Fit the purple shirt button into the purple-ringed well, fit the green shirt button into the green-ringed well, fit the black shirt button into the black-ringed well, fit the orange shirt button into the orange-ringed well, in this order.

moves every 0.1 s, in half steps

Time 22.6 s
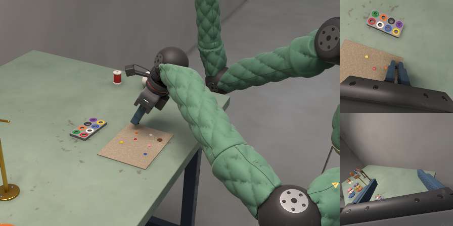C530 R481580616407518467470516594110e562689650 L482664524457589514531500595009e565642407

L424470502500498503500
L408478503502498504500
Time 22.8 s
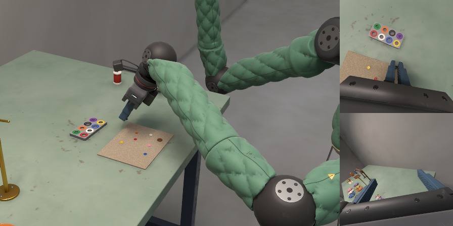C530 R482580616407518467470516594110e561689650 L473662525456589514531500595009e563639411

L398488502502496504500
L402498501
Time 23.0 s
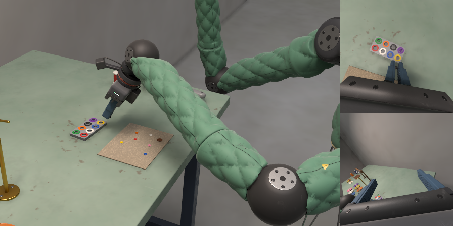C530 R481580616407518467470516594110e561689650 L462661525455589514529500596009e561637416

L418506502502498504500
L434512500
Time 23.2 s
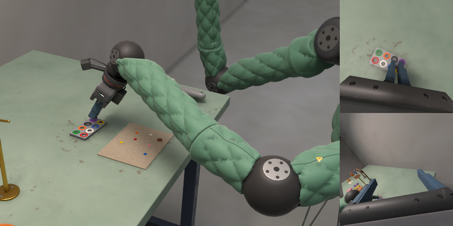C530 R481580616407518467470516594110e561689650 L453663525455588514529500596009e559636422

L462516499502498504500
R504494498 L482518499
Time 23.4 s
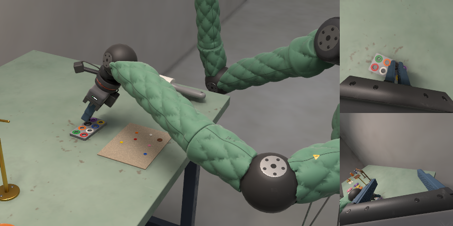C530 R481580616407518467470516594110e561689650 L449665525454588514528500596009e559636424

L496514499
L500510500
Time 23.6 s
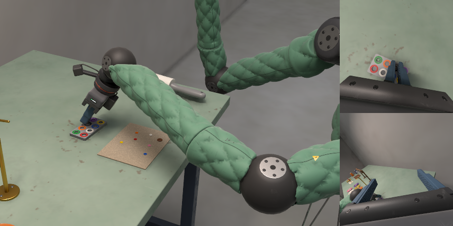C530 R482580616407518467470516594110e561689650 L448667525453587514528500596009e559637425

L503502500
hold
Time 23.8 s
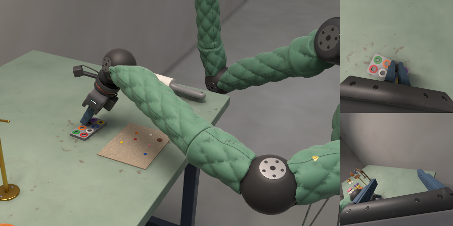C530 R481580616407518467470516594110e561689650 L448667525453587514528500596009e559638425

hold
L503496500499500501509
hold
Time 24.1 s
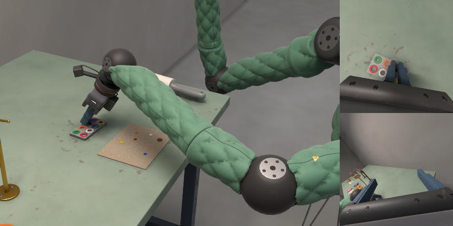C530 R481580616407518467470516594110e561689650 L448667525453587513528500596012e559638425

hold
hold
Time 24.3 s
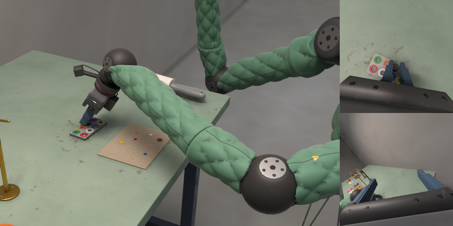C530 R481580616407518467470516594110e561689650 L448667525453587513528501596018e559637425

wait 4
L507486498
L514474497501500499500
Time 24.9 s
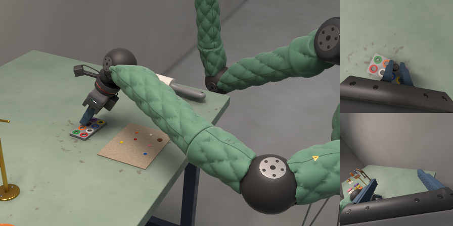C530 R481580616407518467470516594110e561689650 L449666525453587513528501596018e559637425

L534466491
L555466486500500497500
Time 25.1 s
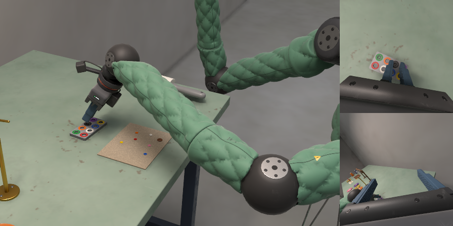C530 R481580616407518467470516594110e561689650 L452663524453587514528500596018e559636422

L573474481
L587482478498500496500e515516459
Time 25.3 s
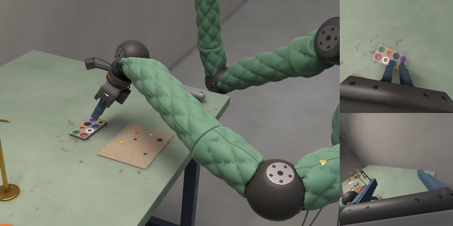C530 R482580616407518467470516594110e561689650 L459660523454588514528500596018e561636417

L594494477
L592504480
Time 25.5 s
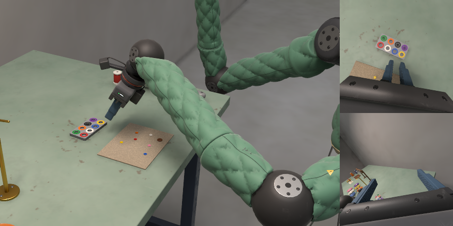C530 R482580616407518467470516594110e561689650 L470659520455588513528500596018e563638410

L579514481498500496500
L562520485
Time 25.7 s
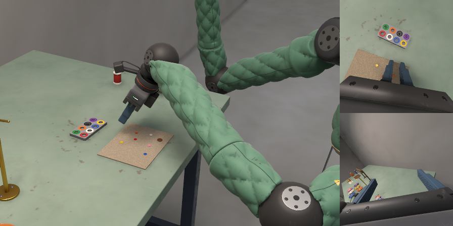C530 R482579616407518467470516594110e561689650 L478661518456589513528500596018e565640405

L542522491
L521518495500502497500
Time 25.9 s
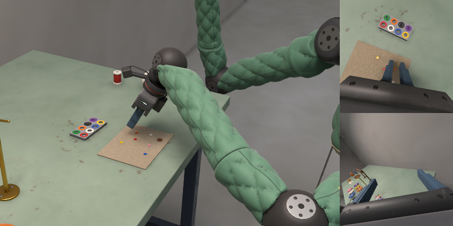C530 R482580616407518467470516594110e561689650 L483664517456589513528500596018e567642403

L508510497
L504502498
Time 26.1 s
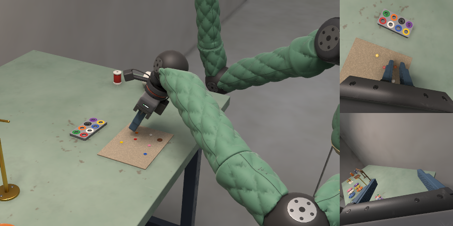C530 R481580616407518467470516594110e561689650 L484665517457589513529500596018e567643402

L503496500
hold
hold
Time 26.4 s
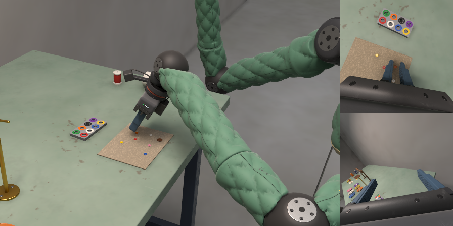C530 R481580616407518467470516594110e561689650 L484665517457590513529500596018e567643402

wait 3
L503504500
L503512500
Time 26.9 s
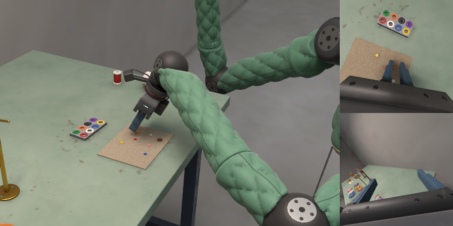C530 R481580616407518467470516594110e561689650 L484666517457590513529500596018e567643402

L503512500
L501508499
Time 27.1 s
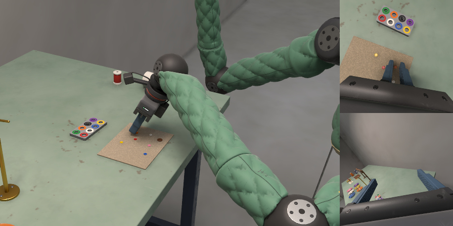C530 R481580616407518467470516594110e561689650 L484668517457590513529500596018e568644402

L503506500
L503502500
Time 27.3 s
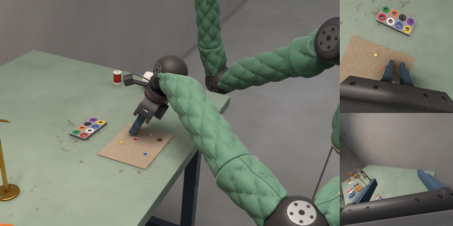C530 R481580616407518467470516594110e561689650 L484669517457590513529500596018e568645402

hold
L503498500500500500497
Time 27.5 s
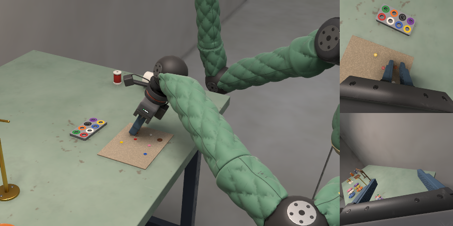C530 R482580616407518467470516594110e561689650 L484669517457590513529500596018e568645402

hold
L503500500500500500496
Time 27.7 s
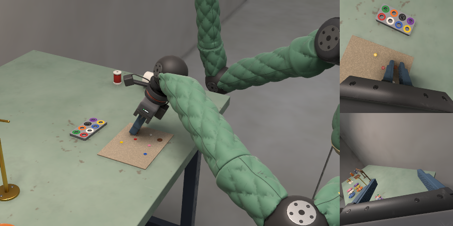C530 R481580616407518467470516594110e561689650 L484669517457590513529500596015e568645402

hold
L501498499500500500497
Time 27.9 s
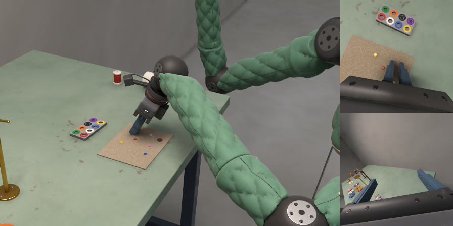C530 R482580616407518467470516594110e561689650 L484669517457590513529500596012e568645402

hold
L501498499501500501497
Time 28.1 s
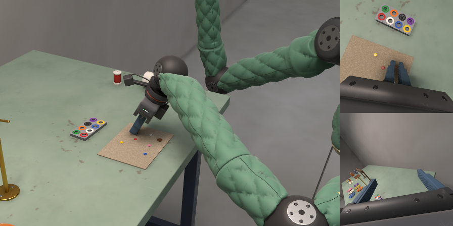C530 R481580616407518467470516594110e561689650 L484669517457590513529500596009e568645402

hold
hold
hold
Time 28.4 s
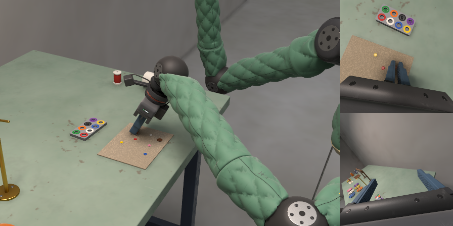C530 R481580616407518467470516594110e561689650 L484669517457589513529499596009e568645402

L497488500
L489476500500498500496
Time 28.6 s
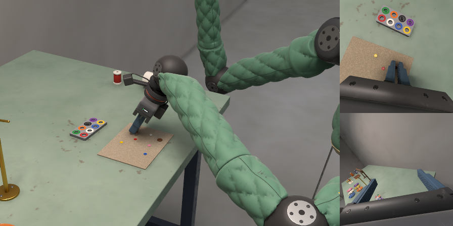C530 R481580616407518467470516594110e561689650 L483668517457589513528500596008e568645402

L469466501499498501500
L448462503500498503500
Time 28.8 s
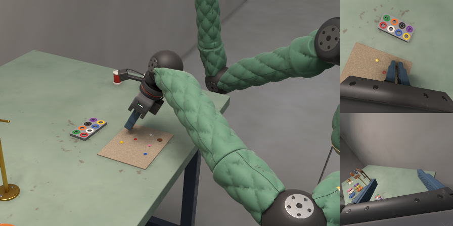C530 R481580616407518467470516594110e561689650 L478664517456589512528500596008e567642404

L424468504502498504509
L411480503
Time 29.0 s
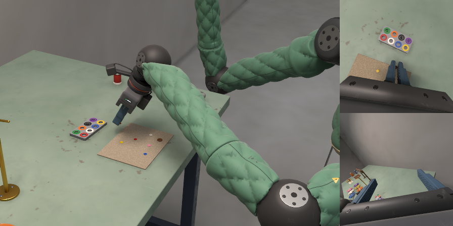C530 R481580616407518467470516594110e561689650 L469662518456589513527500596008e564639408

L402488504502498504500
L404498505
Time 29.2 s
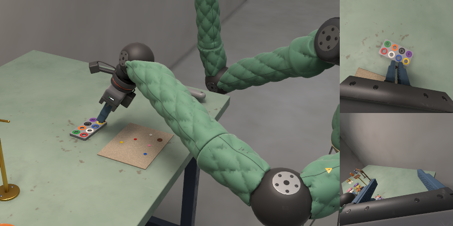C530 R481580616407518467470516594110e561689650 L461661518455589513527500596008e562637413

L418508505502498504500
L439512503500496506500
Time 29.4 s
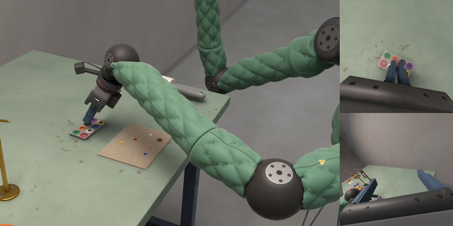C530 R481580616407518467470516594110e561689650 L450663519454588513526499597009e560636419

L462516499
L483516500
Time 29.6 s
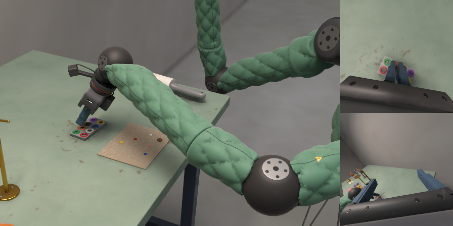C530 R481580616407518467470516594110e561689650 L446665519453588512525500597009e559636422

L496514499
L500510500
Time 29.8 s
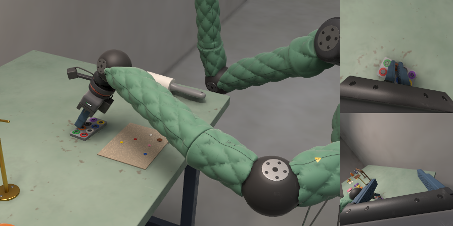C530 R482580616407518467470516594110e561689650 L446666519453587512525500597009e559637423

hold
L503498500
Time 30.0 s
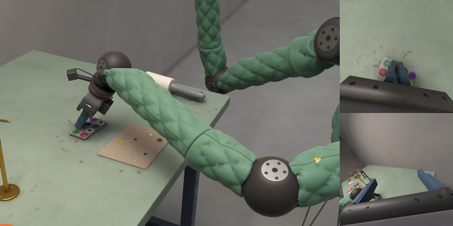C530 R481580616407518467470516594110e561689650 L445667519453587512525500597009e559637423

hold
R504496498
L503496500500500500510
hold
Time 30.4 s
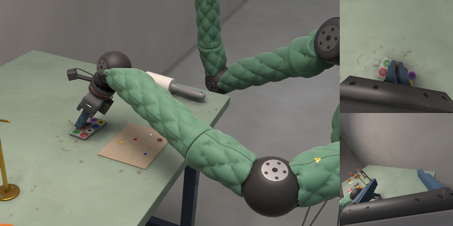C530 R482580616407518467470516594110e561689650 L445667519453587512525500597009e559637423

hold
hold
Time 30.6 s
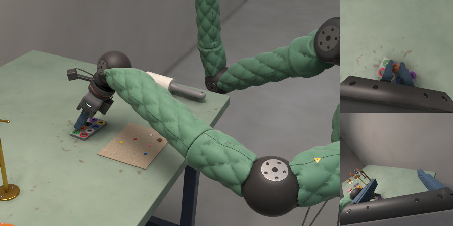C530 R482580616407518467470516594110e561689650 L445667519453587512525500597019e559637423

hold
hold
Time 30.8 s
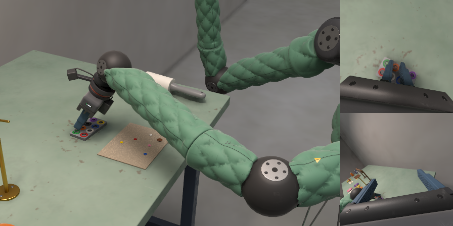C530 R482580616407518467470516594110e561689650 L445667519453587512525500597019e559637423

hold
hold
L504482498
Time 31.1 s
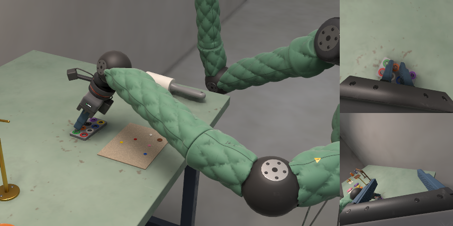C530 R482580616407518467470516594110e561689650 L445667519453587512525500597019e559637423

L506466497
L511446497
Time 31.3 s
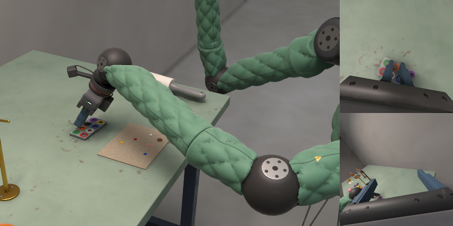C530 R482580616407518467470516594110e561689650 L446664519453587512525500597019e559636423

L520432494
L531420491
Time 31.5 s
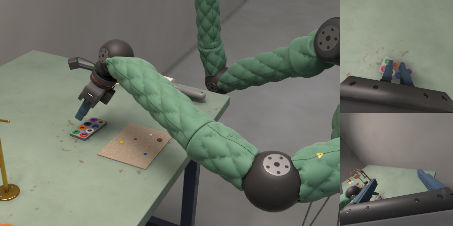C530 R482580616407518467470516594110e561689650 L447657519453587512525500597019e559632421

L539418488
L545424488e501480487
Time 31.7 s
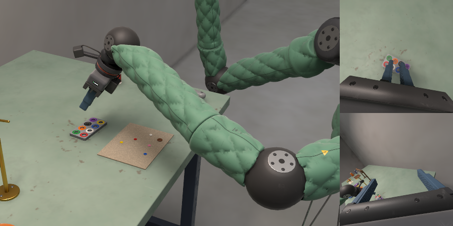C530 R482580616407518467470516594110e561689650 L452648517453587512525500597019e559628418

L546436489
L538452489
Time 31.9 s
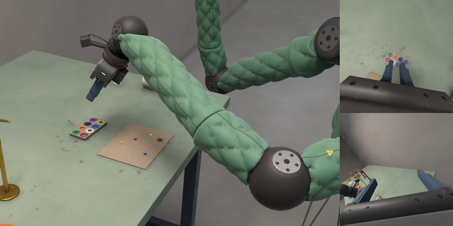C530 R482580616407518467470516594110e561689650 L456641516453587512525500597019e560626415

L530466492
L518482495
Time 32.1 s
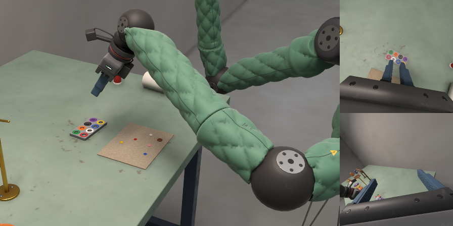C530 R482580616407518467470516594110e561689650 L460638516453587512525500597019e560625413

L507492498
hold
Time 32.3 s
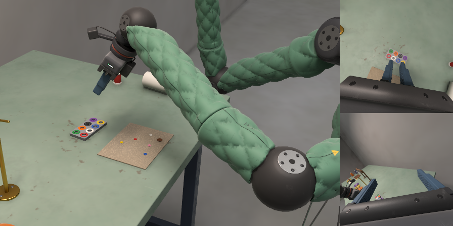C530 R482580616407518467470516594110e561689650 L460637515453587512525500597019e561624413

hold
hold
